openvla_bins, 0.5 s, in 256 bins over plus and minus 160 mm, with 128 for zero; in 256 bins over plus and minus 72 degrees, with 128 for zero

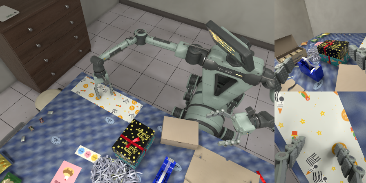R -205 17 1186, 7 75 66, -94 27 -21, 70. L 317 160 788, -98 17 -4, -16 -79 60, 116. Camera 972, 1 -61 -79

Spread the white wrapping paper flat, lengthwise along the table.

128 128 128 128 128 128 154 62 115 157 140 144 136 255
